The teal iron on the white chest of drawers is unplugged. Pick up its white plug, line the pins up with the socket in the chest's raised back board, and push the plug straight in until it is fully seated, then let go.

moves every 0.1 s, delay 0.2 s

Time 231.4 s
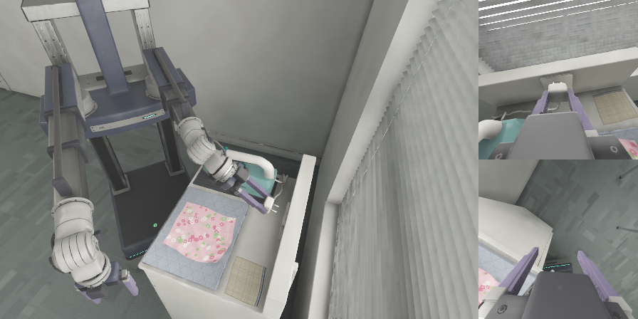C545 R425686309500600500402500479080e413623332 L524657362578555470463503407035e465623404

L500487499495498495500
L500494500
hold
hold
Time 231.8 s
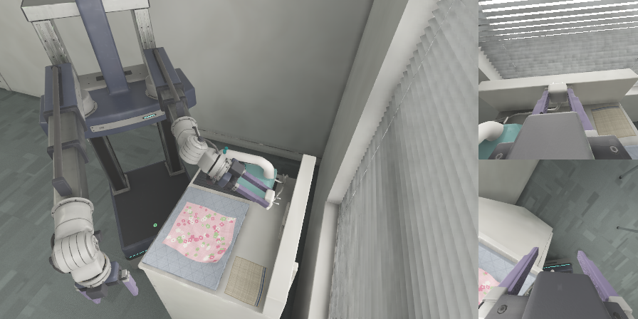C545 R425686309500600500402500479080e413623332 L524652361584546470466499406035e462623404

hold
hold
hold
hold
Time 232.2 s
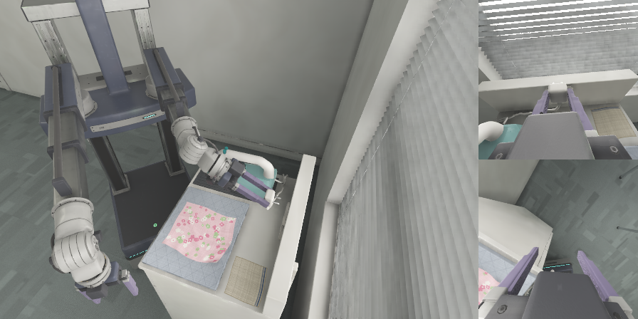C545 R425686309500600500402500479080e413623332 L524652361584546470466499406035e462623404

hold
hold
hold
R500500500
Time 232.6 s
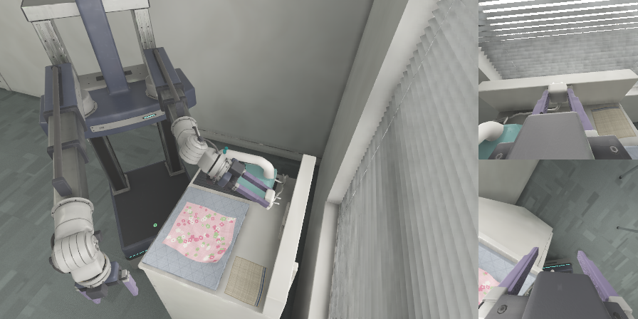C545 R425686309500600500402500479080e413623332 L524652361584546470466499406035e462623404

R500505500e501506501 L500504500e500506499
R500513500e501514501 L500512500e500514499
R500522500e501521501 L500521501e500521499
R500527501e500523501 L500527501e501523499
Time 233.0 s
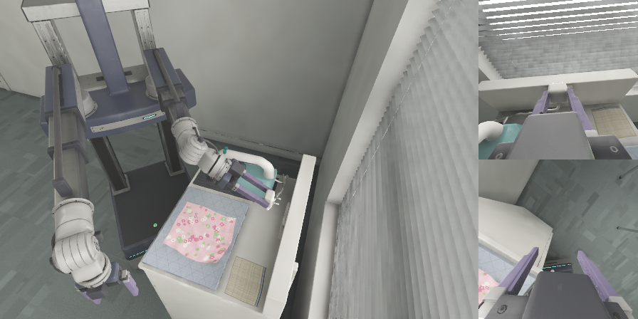C545 R425688309500600500402500479080e414625331 L524654361584546470466499406035e462625404

R500530501e500524501 L500529501e501524499
R500530501e500524501 L500528500e501524498
R500529500e500524501 L499526501e500524499
R499529500e500524501 L499525501e499524499
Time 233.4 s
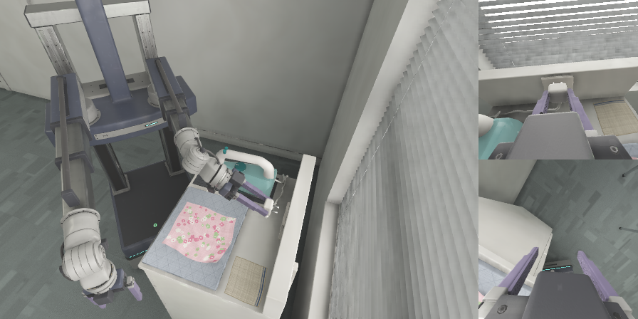C545 R425698309500600500402500479080e414635332 L524665361583547470466499406035e463635404

R499525500e500523501 L500520501e499523500
R499518501e500519501 L500514500e498519500
hold
hold
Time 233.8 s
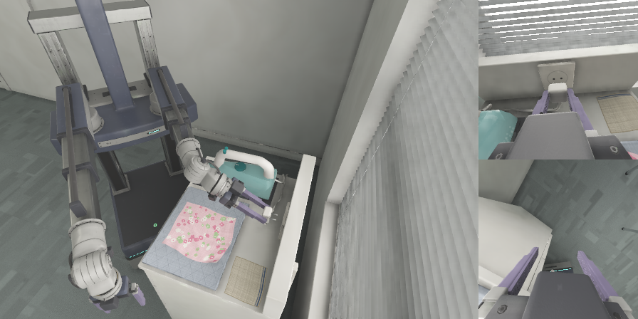C545 R425708309500600500402500479080e413645332 L524674361584546470466499406035e462645404

hold
hold
R500499500
hold
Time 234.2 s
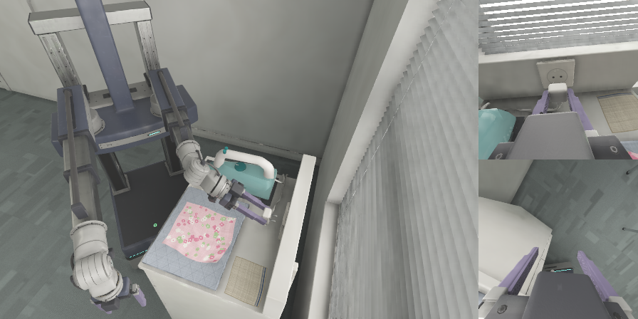C545 R425708309500600500402500479080e413645332 L524674361584546470466499406035e462645404

hold
hold
hold
hold
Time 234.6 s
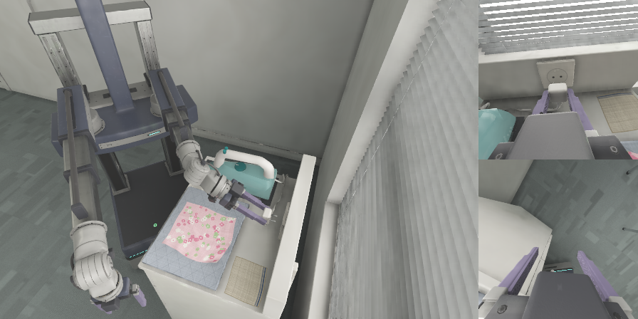C545 R425708309500600500402500479080e413645332 L524674361584546470466499406035e462645404

hold
hold
L503498500
L506498499501499499500
L507498498
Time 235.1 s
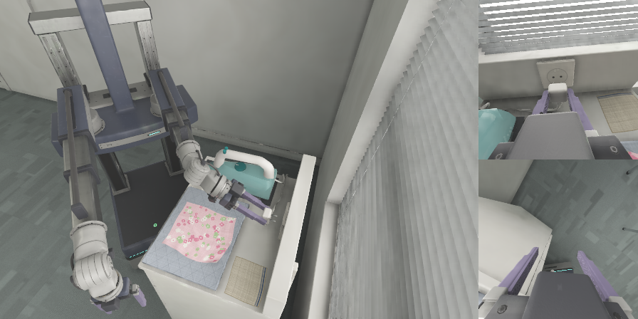C545 R425708309500600500402500479080e413645332 L524674361584546470466499406035e463645404

L507499498
L506499498
L506499498
L505499498
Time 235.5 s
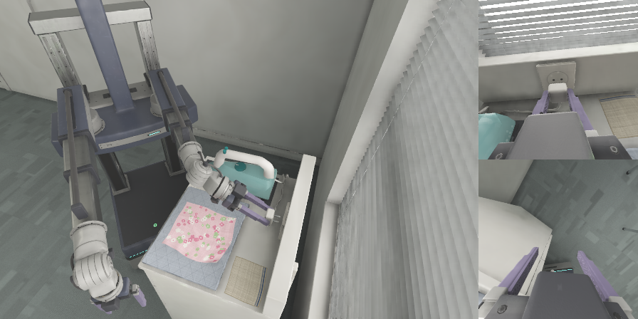C545 R425708309500600500402500479080e413645332 L527674360584546471467500406035e465645402

L506499499
L506498499
L505498499
hold
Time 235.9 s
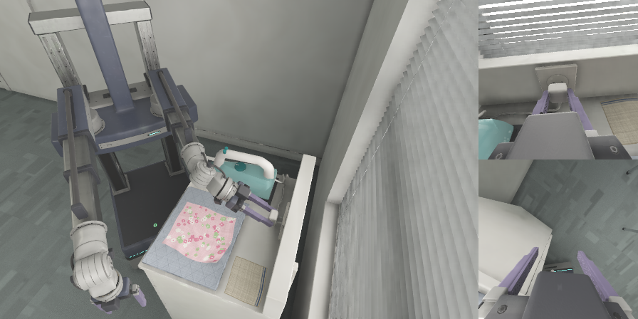C545 R425708309500600500402500479080e413645332 L529674360584546471467500406035e467645401

L503499500
hold
hold
L506499498
L510499497
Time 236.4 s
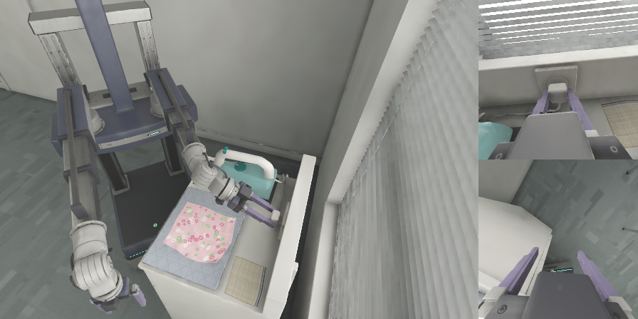C545 R425708309500600500402500479080e413645332 L530674359584546471467500406035e467645401

L513499496
L513499496
L514499496
L516499495
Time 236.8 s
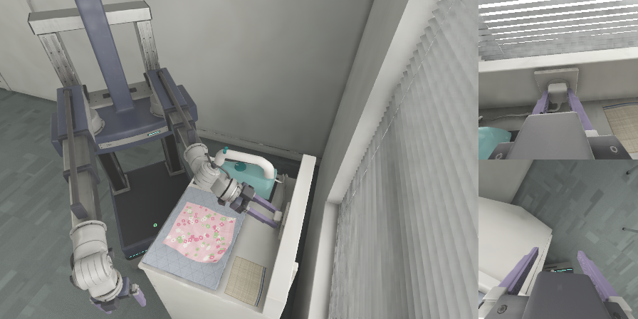C545 R425707309500600500402500479080e413645332 L532674359584546471467500406035e470645400

hold
hold
L507499498
L502499500
L499499501
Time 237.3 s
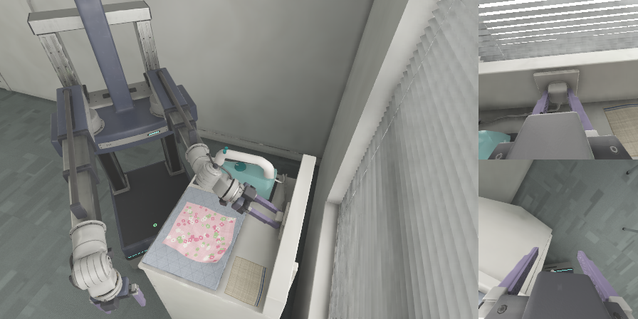C545 R425708309500600500402500479080e413645332 L533674358584546471467500406035e470645400

L496499502
hold
hold
R500498500 L498498502
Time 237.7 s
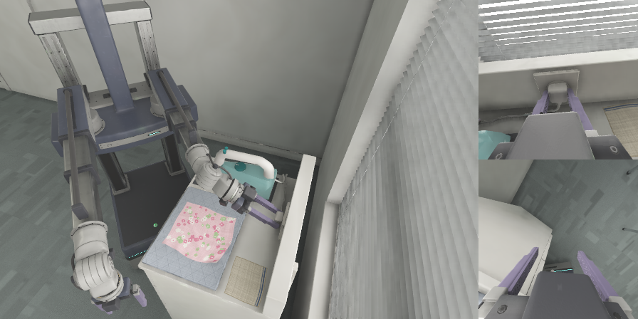C545 R425708309500600500402500479080e414645332 L533674358584545470467500406035e470645400

L500499501500500500517
hold
R499499501
hold
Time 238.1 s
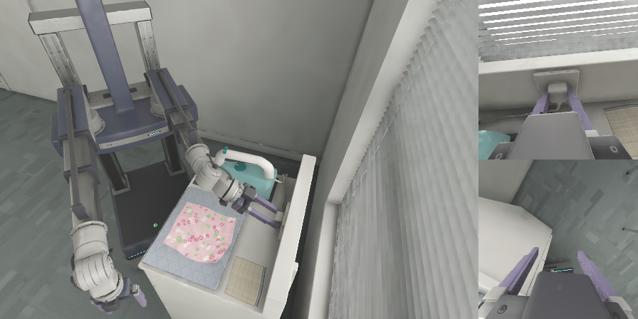C545 R425708309500600500402500479080e414645331 L533674358584546470467500406035e470645400

hold
hold
L498499500
L492499503
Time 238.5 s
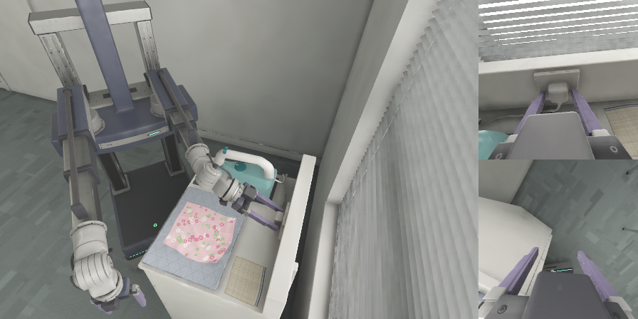C545 R425708309500600500402500479080e413645331 L533674358584546471467500406052e470645400

L483498506
L473498510
L467499513
L468499512
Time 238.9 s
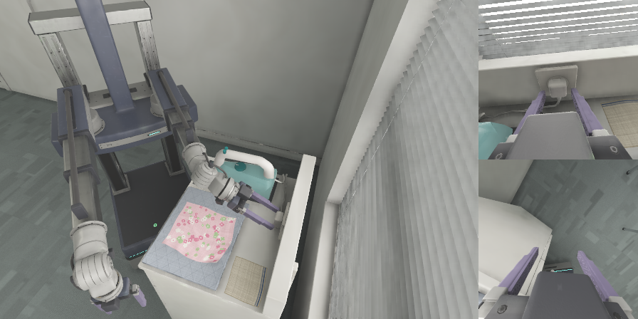C545 R425708309500600500402500479080e413645331 L525674361584545470467500406052e465645402

L475499510
L486499505
L495499502
hold
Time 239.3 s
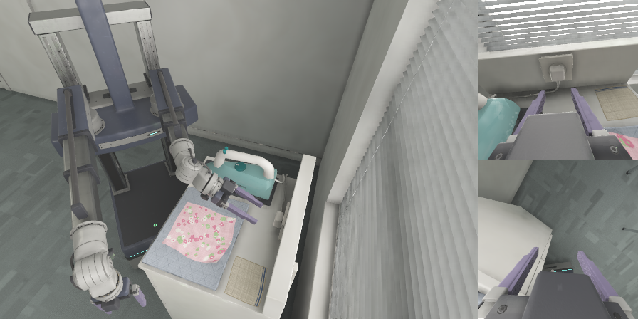C545 R425708309500600500402500479080e413645331 L517673364584545471467500406052e456645407

hold
hold
hold
hold
